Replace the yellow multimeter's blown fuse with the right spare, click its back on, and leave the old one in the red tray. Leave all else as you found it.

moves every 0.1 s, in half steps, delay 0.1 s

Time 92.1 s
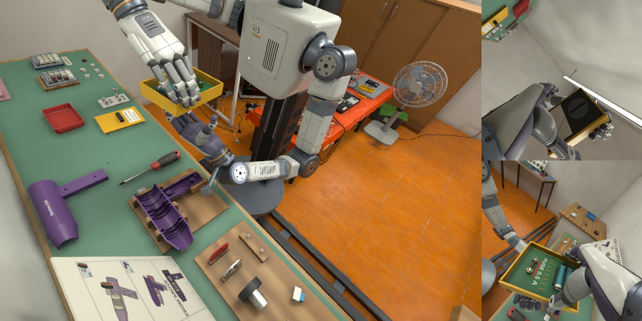C547 R474567362512599510578497438096t514489623i521604625m504605626r488606621l472599605e443540448 L481582364486401501588487454096t515524616i521383617m504382618r488381615l472384594e579648394

R399500567502500498500t501558498m502480500r500488503e456508557 L542480526474494516500
R397504568504500497500e461512554 L553478533468494519500
R402518565e463520550 L557480532465492521500
R407538558504498497500e468526547 L558482534463492524500
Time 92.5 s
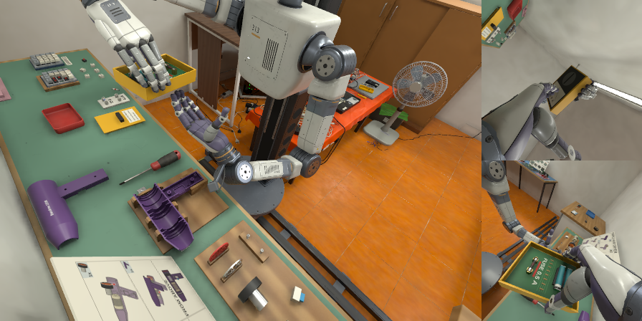C547 R456567374514598511578497438096t514489623i521604625m504605625r487606622l472599605e435542458 L488579369494401516590488459096t515524616i521383617m504382618r488381615l472384594e582648394

R420568550 L556486534463492524500
R437590539 L552490535463492524500
R458608528502500498500 L549494533465492523500
R470614518e481554523 L549496533465492523500
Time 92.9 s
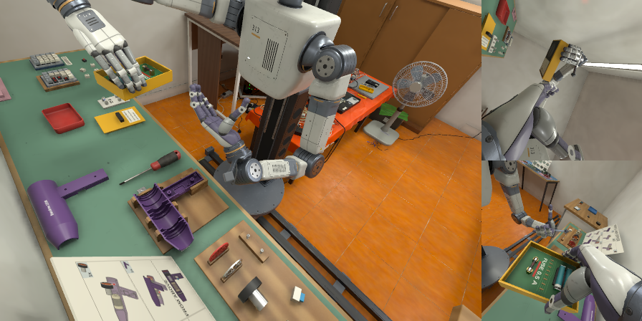C547 R440578384515598513578496438096t514489623i521604625m504605625r487606622l472599605e428549467 L500577377506408539594492466096t515524616i521383617m504382618r488381615l472384594e585648394

R476618514 L547500534465492521500
R478618513502500500500 L545504532463492522500
R478616515 L541506530463492524500
R478614515502500500500e497552508 L537510529465492523500
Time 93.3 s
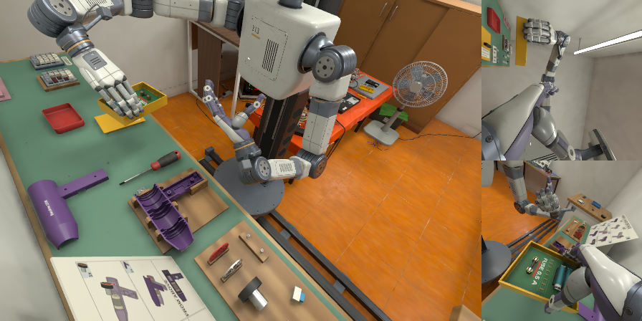C547 R434601387516598514578496438096t514489623i521604625m504605625r487606622l472599605e425560471 L509577384516422561596498473096t515524616i521383617m504382618r488381615l472384594e587648393

R480612513e498548502 L532512528465492523500
R481604511e502548500 L530516526465492521500e507494493
R487594508e504548497 L528516524465492521500
R491582505500500498500e507544495 L524520523465492521500
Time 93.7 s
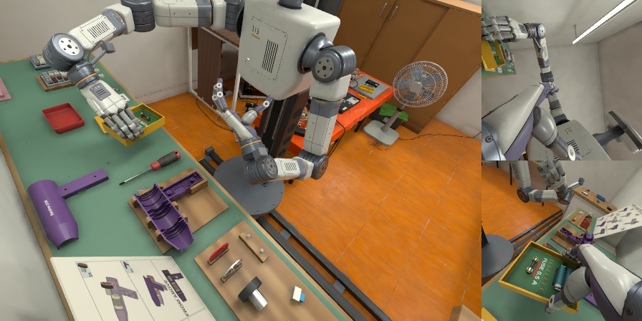C547 R430623390516598515578497438096t514489623i521604625m504605625r487606622l472599605e424571472 L516580390522441578597506477096t515524616i521383617m504382618r488381615l472384594e588648392

R497570505e507536493 L519522521463492524500
R498552502500500500500e505526493 L515524518463492522500
R500538500t502557499i499469504m501480500r501489502e503516495 L510526515465492521500
R500528500t501544503i499477505m501485501r501492502 L508526513465492521500
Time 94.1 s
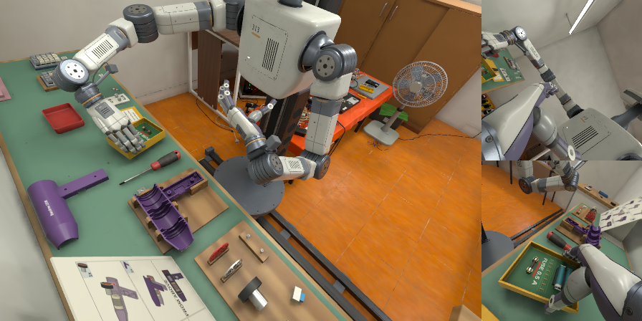C547 R429637390517597515578496438096t514489623i521604625m504605625r487606622l472599605e426578471 L520585395524465591597515480096t515524616i521383617m504382618r488381615l472384594e589646391

R502516500t500514503i500492502m500495500r500497501 L503526510465492523500
Rt499499500i500501500m500501500r500501500l500501500 L499528508463492524500
Rt499497499i500503499m500503499r500503499l500503499 L495530505463492522500
Rt499495498i500505498m500505498r500505497l500504498 L490530501463492522500
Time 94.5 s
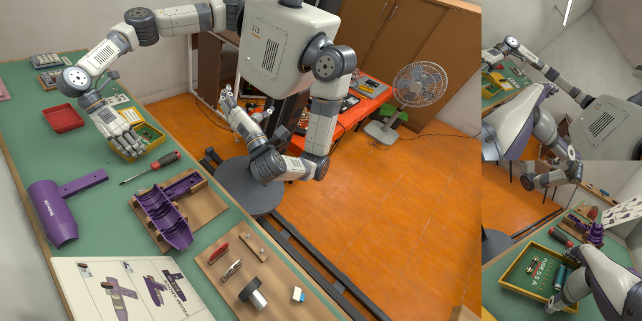C547 R429641390517598514578496438096t515487623i521605624m504605625r487607622l472599605e426580470 L520591397522491597595524481096t515524616i521383617m504382618r488381615l472384594e588646388

Rt500489494i500515491m500512493r500510494l499516489 L486530498465492521500
Rt497490493i500510493m500510494r500509494l500513491 L481530497465492523500
Rt498495496i500507495l500508494 L477530493465492521500
Rl500504497 L475528492465490521500
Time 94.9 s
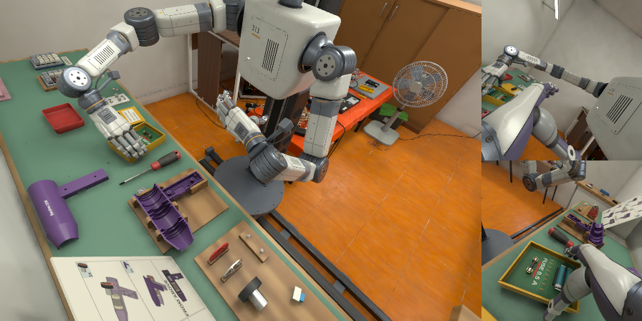C547 R429641390516598515578496438096t514476617i521617619m504616620r487616616l472611598e426580470 L518598397516518597592533479096t515524616i521383617m504382618r488381615l472384594e585645386

Rt502500500 L472528486465490521500e500486472
R500496500t503500499 L467528485463492522500e503482465
R500482500 L465526481463492522500e495482466
R500464500i500499500 L460526477463492522500
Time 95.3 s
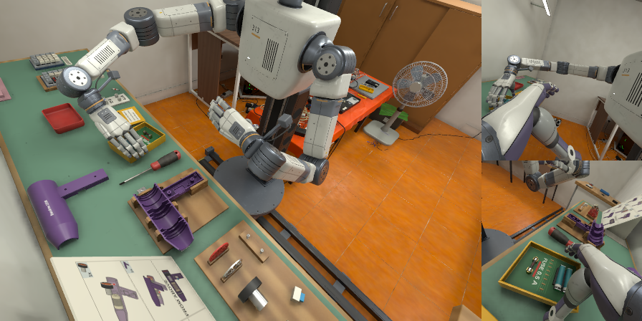C547 R429641390516598515578496438096t514476617i521617617m504618619r487618615l472614595e426580470 L512605395507542591588540475096t515524616i521383617m504382618r488381615l472384594e584643381

R498438500 L458524476465492523500
R498426500 L454522472465492523500
R500442500 L451518471465490521500
L451516467463490522500
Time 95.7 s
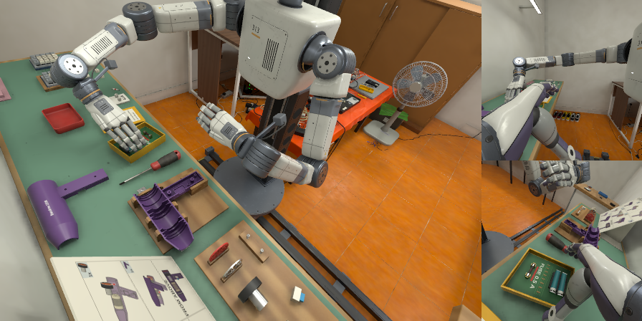C547 R429631390516598514578496438096t515477617i521616617m504618619r487618615l472614595e425575472 L503610389495562578583546469096t515524616i521383617m504382618r488381615l472384594e580641377

L448514465463490522500
L446512463463492522500
L444508462465492521500
L444504460465492523500
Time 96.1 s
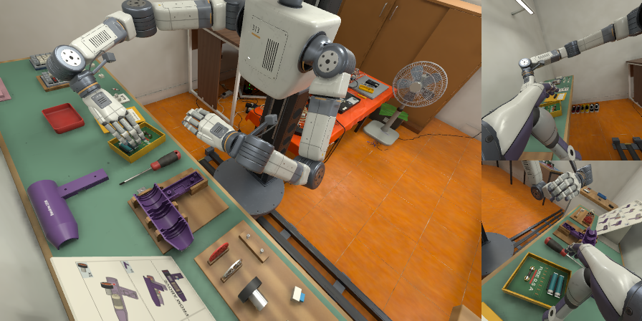C547 R429628390516598515578496438096t515477616i521616617m504618619r487618615l472615595e425574472 L493614382481578560579549462096t515524616i521383617m504382618r488381615l472384594e576639373

L443500458465490523500
L443498458465492521500
L450498463468492519500e473490492
L461496469476494516500
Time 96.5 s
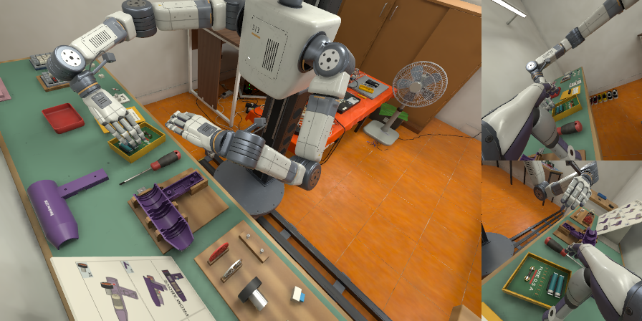C547 R429628390516598515578496438096t515477616i521616617m504618619r487618615l472615595e425574472 L482614373466586539574550455096t515524616i521383617m504382618r488381615l472384594e570636370

L477498483485496510500
hold
hold
hold
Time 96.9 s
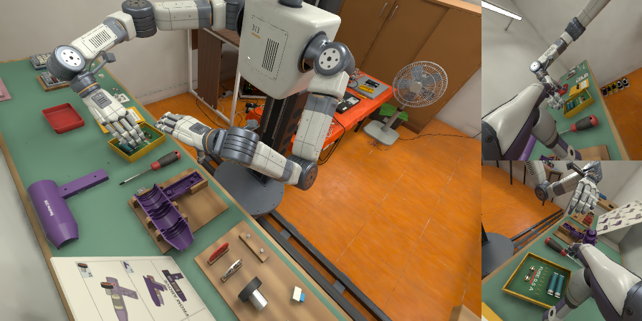C547 R429628390516598515578496438096t515477616i521616617m504618619r487618615l472615595e425574472 L476614368459587528571549451096t515524616i521383617m504382618r488381615l472384594e567635369

Lt505497502i501498499
Lt534476505i502491495m500494500r500498499
Lt558445496i503487492m500482496r498492496l497499499
Lt557418477i504483488m500474490r497485492l494498499
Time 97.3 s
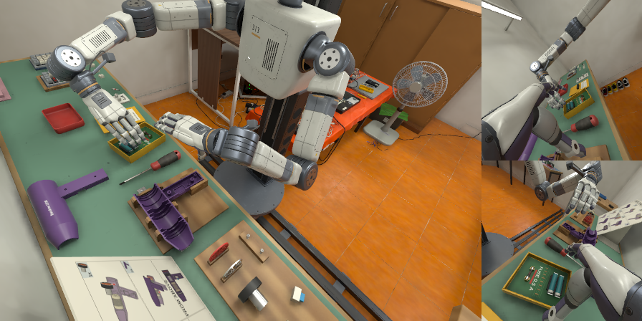C547 R429628390516598515578496438096t515477616i521616617m504618619r487618615l472615595e425574472 L476614368459587528571550451096t536512621i522377614m504378618r488380614l472384594e567635369

Lt523407459i504483485m501476488r496480488l491496495
Lt488423460i503488488m501486491r497485489l491494492
Lt475452473i501493493r498492493l494496495
Lt483481490i499501502m500500499
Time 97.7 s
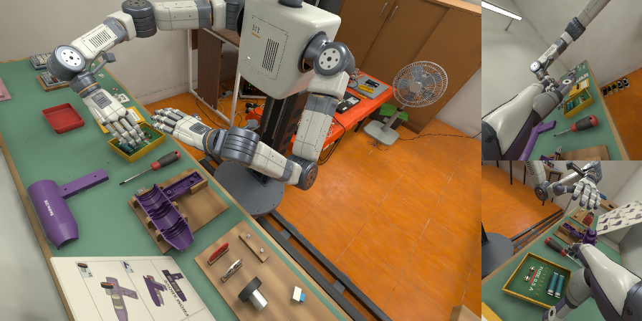C547 R429628390516598515578496438096t515477616i521616617m504618619r487618615l472615595e425574472 L476614369459587528571550451039t573408578i526358598m505351606r483359602l462380588e567635369

Lt492503505i493523520m499521514r500507506l499502502
Lt492521514i490555530m499568517r502545520l502520514
Lt482536514i492581523m501598485r505589501l510562511
Lt470544503i497566509m502580459r506589464l515577482
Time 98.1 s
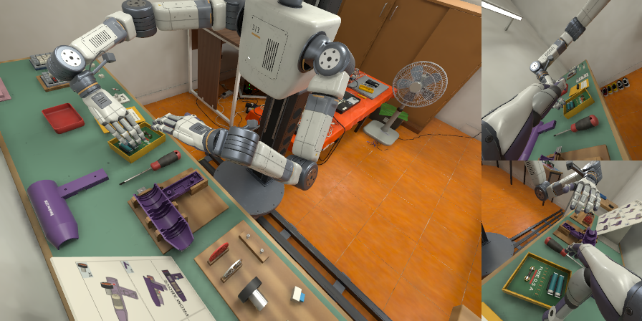C547 R429628390516598515578496438096t515477616i521616617m504618619r487618615l472615595e425574472 L476614368459587528571550451000t556410585i518394624m503397624r484386617l462391597e567635369

Lt470539495i500539498m503537457r505554451l513556460
Lt479525493i501513498l509522465
Lt491509497i500504499m500502493l504503483
Lt496504498i501504499m500501495r500500494l501500494
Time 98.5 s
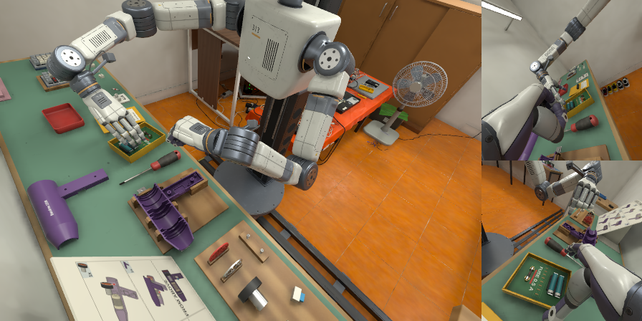C547 R429628390516598515578496438096t515477616i521616617m504618619r487618615l472615595e425574472 L476614368459587528571550451000t524454582i516446626m506456579r490460572l477461565e567635369

Ri500500501m500498500 Li501505498m500500496r500499495l500499496
Rt500502502i498497502m500483502r500491503l500499501
Rt503506504i496493504m501447492r500457502l501479511 Li500502499l500500499
Rt500509506i495490505m502433469r501429477l505444506 Li500503499
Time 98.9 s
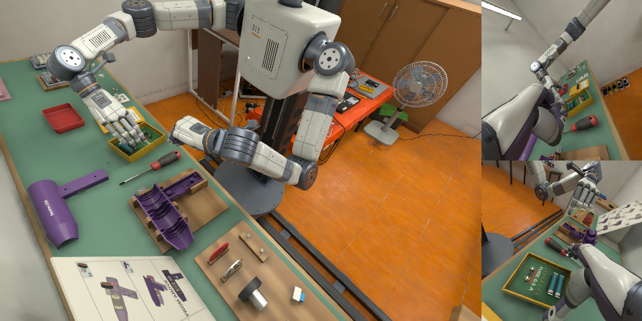C547 R429628390516598515578496438096t515477617i520616618m504613619r487616615l472614595e425574472 L476614368459587528571550451000t521456581i517452624m506456574r490460566l478461560e567635369

Rt500509505i496492504m502448456r502438456l507429478
Rt498506503m502478469r501467453l505449455
Rl502480462
Rm500499494r501499492l500499483
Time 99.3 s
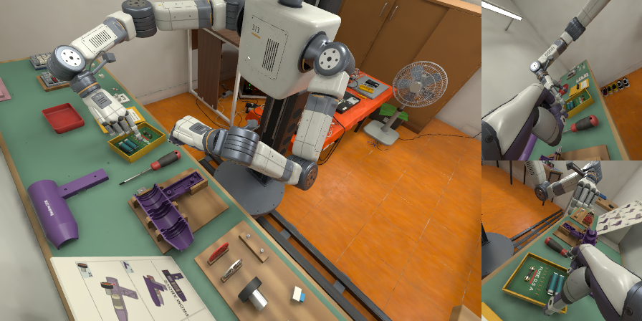C547 R429628390516598515578496438073t515487623i515606623m506544579r489541573l478538571e425574472 L476614369459587528571550451000t521456581i518454623m506456574r490459566l478461560e567635369

Rr501500498l501500497
R500500500500502500500t500509501i500485502r500500497l501500497
R502500502502506502500t500512501i500482497
R503498506505514503500t500513501i500484495
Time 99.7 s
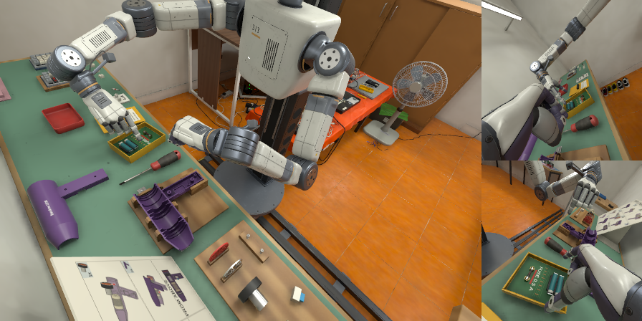C547 R429628390516598515578496437063t515493624i515597625m506544575r490540567l479539561e425574472 L476614368459587528571550451000t521456581i518455623m506456574r490459566l478461560e567635369

R505496507505522505500t500510497i501486483e488482532
R505496509507530505500t500511491i501488486
R508498511507532505500t501513483i501490490 L500498500
R508498511507534507500t501510485i501490497
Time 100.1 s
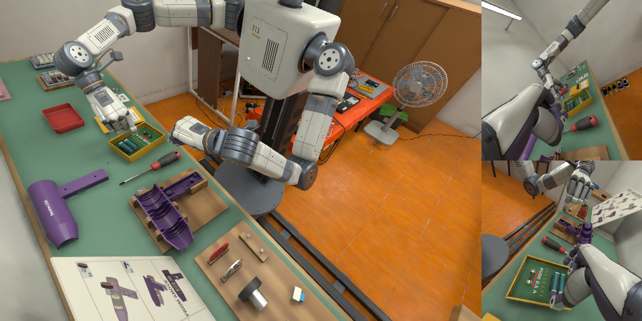C547 R430627392516597516567501426037t515509619i516577609m506544575r490540566l479539560e423571477 L476614369459587528571550451000t521456581i518455623m506456574r490459566l478461560e567635369

R508496511507534507500t501511491i502488500
R508496511509534507500t501510497i502488500
R508496511509534507500t501512499i501495500
R506498511509534507500i500496500e496468529
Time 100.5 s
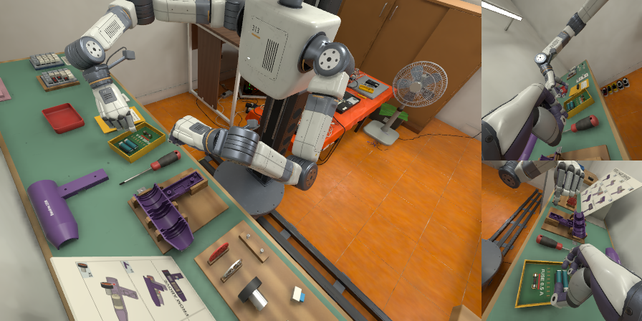C547 R432627394515597518549508413016t517522607i518563608m506544574r490540566l479539560e421568484 L476614368459587528571550451000t521456581i518455623m506456574r490459566l478461560e567635369

R508498511507534507500t501506500
R508500511507534507500t500501500i500498500
R508502511509534507500t500504497i502491495m500500498r500500499l500501498
R506504511509534507500t500503500i500500499m501500500r500500501l500501500 L498502500
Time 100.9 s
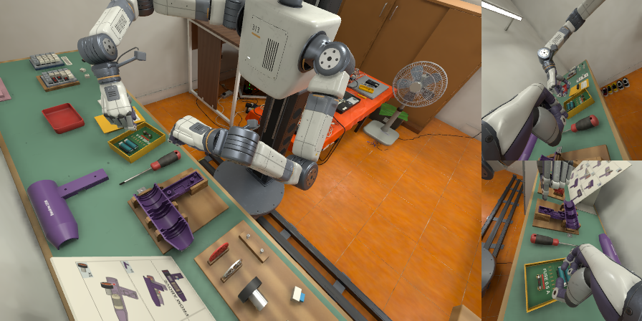C547 R433627396515597519527515405008t518529607i518561608m506543574r490540566l479539560e420562489 L476614368459587528571550451000t521456581i518455623m506456574r490459566l478461560e567635369

R507506509509534507500t501506497i501495497m500500499r500500499l500500499 L493506505
R508508511509534507500t500501501i499504502m500500501r500500501l500500501 L487510510
R508508511507534507500i499503502e504466499 L482516513
R508510511507534507500 L476520516
